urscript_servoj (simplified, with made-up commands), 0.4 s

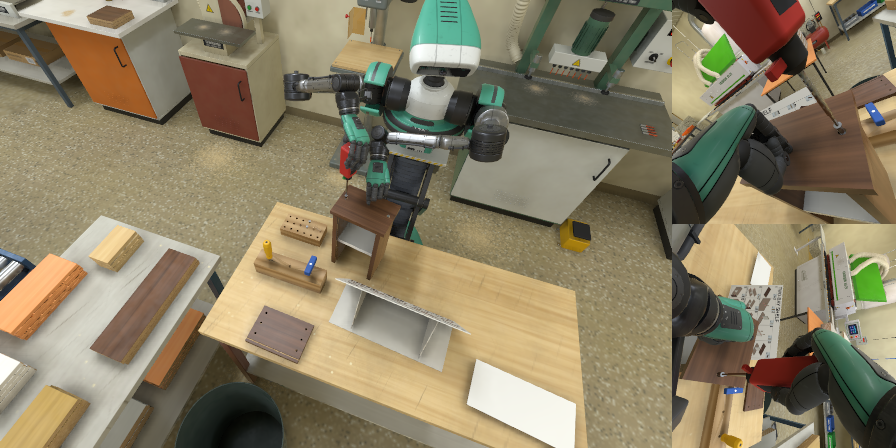R joints 101 60 -65 114 91 -79 -12, 451 -169 496, 35 -20 -91, 48 88 0, 35, tips 13 22 124, 17 72 125, 2 73 126, -15 66 122, -27 66 109. L joints 109 3 -102 104 -127 98 -65, 444 -91 335, 32 6 -95, -92 -24 -32, 0, tips 21 -44 80, 17 -50 125, 6 -44 75, -10 -40 66, -22 -39 60. Torso joints 355. Base. Camera 1208 30 1209, -58 -18 -80, -33 94 3
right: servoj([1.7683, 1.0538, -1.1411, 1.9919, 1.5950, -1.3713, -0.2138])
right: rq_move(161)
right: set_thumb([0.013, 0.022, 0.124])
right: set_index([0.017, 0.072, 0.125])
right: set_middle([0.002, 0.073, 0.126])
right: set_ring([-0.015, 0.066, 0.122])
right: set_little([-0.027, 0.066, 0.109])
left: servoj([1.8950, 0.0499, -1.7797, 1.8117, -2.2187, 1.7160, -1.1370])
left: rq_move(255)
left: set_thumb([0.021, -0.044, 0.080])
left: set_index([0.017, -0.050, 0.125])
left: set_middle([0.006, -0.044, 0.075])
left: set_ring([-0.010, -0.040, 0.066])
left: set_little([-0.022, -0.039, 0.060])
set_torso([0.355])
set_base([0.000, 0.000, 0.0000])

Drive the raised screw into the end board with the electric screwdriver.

right: servoj([1.7678, 1.0539, -1.1423, 1.9916, 1.5938, -1.3721, -0.2122])
right: rq_move(201)
right: set_thumb([0.027, 0.074, 0.095])
right: set_index([0.020, 0.039, 0.113])
right: set_middle([0.003, 0.053, 0.119])
right: set_ring([-0.013, 0.064, 0.122])
left: servoj([1.8668, 0.0459, -1.8083, 1.7796, -2.2202, 1.6841, -1.1505])
left: set_thumb([0.022, -0.045, 0.080])
left: set_index([0.015, -0.062, 0.127])
left: set_ring([-0.010, -0.041, 0.066])
set_torso([0.354])
set_base([0.000, 0.000, 0.0002])
